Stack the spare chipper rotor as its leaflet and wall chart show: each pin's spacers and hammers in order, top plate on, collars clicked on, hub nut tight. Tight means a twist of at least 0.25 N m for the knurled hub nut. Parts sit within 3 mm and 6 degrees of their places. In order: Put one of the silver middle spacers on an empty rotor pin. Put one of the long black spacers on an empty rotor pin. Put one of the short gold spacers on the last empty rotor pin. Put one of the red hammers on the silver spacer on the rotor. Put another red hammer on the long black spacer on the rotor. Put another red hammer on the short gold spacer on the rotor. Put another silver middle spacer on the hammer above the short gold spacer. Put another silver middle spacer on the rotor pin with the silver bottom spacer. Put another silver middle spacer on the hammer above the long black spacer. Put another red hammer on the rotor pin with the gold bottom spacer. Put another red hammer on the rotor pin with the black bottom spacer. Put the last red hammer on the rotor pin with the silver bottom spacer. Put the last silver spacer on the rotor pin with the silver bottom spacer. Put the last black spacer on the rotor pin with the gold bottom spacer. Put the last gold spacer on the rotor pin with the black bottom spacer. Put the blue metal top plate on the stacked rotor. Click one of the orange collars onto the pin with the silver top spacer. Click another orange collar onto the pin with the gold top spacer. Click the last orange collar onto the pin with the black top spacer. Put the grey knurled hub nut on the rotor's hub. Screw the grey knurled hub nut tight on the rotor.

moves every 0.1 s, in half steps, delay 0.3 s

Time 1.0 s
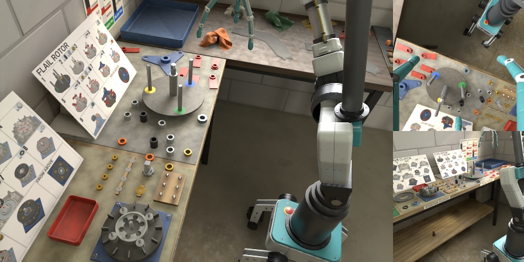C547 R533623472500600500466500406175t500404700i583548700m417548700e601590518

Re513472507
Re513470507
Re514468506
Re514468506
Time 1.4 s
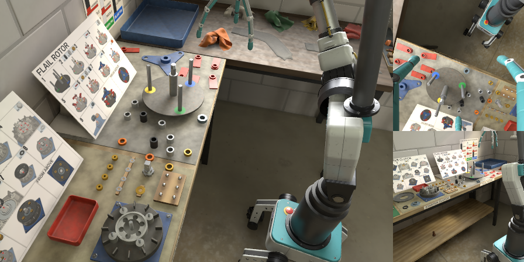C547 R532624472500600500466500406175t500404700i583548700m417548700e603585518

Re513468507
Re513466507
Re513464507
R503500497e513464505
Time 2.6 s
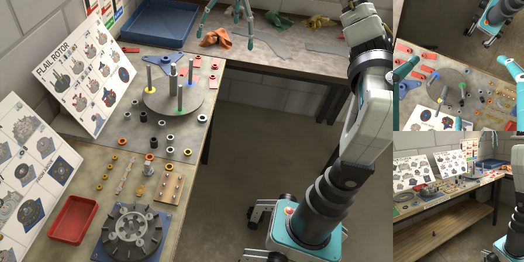C547 R533624472500600500466500406175t500404700i583548700m417548700e609566519

Re506466506
Re504466504
Re503468506
Re503468506
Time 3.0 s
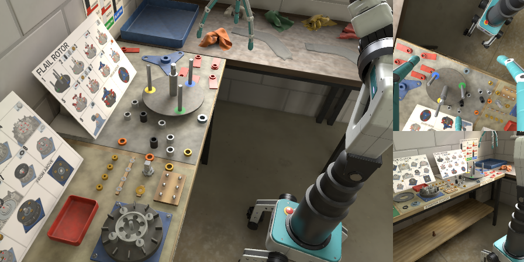C547 R532624472500600500466500406175t500404700i583548700m417548700e610560519

Re503468506
Re503474506
Re501478507
Re501482507
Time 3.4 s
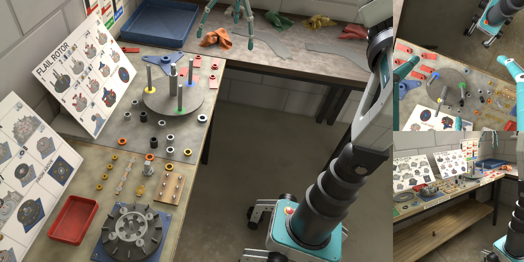C547 R533624472500600500466500406175t500404700i583548700m417548700e611553520

R500494497
Re501488504
R503496497
Re501490504
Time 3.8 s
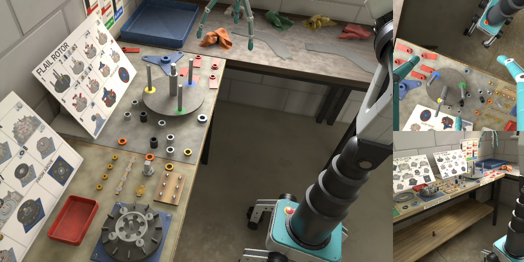C547 R532624472500600500466500406175t500404700i583548700m417548700e610548520

hold
hold
hold
hold
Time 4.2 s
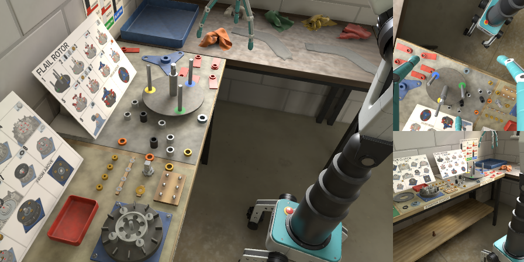C547 R533624472500600500466500406175t500404700i583548700m417548700e610546520

hold
B505501499
B518502495
B533503491
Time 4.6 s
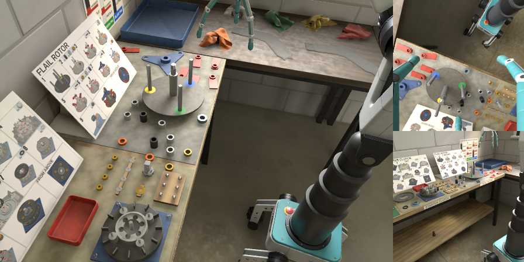C547 R533624472500600500466500406175t500404700i583548700m417548700e610546520

B546504487
B554505485
B557506484
B554506485
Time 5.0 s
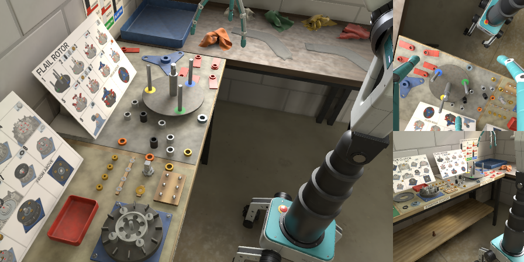C547 R525623477500600500464500407175t500404700i583548700m417548700e605546522

B547505487
B535503491
B520501495
hold
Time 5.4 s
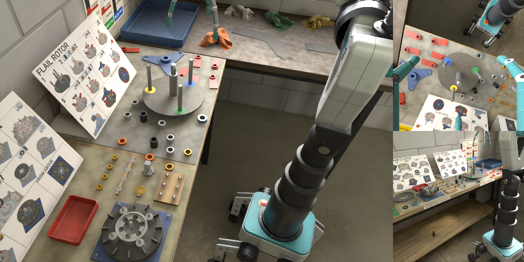C547 R506624487500600500460500408175t500404700i583548700m417548700e588546530

hold
hold
hold
hold
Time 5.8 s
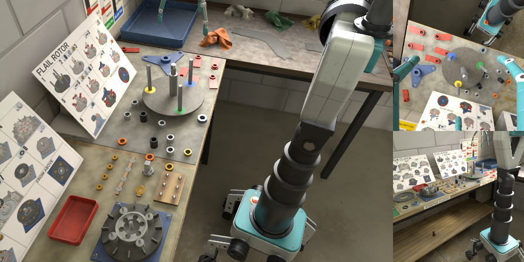C547 R500623491500600500459500409175t500404700i583548700m417548700e582546534

hold
hold
hold
hold
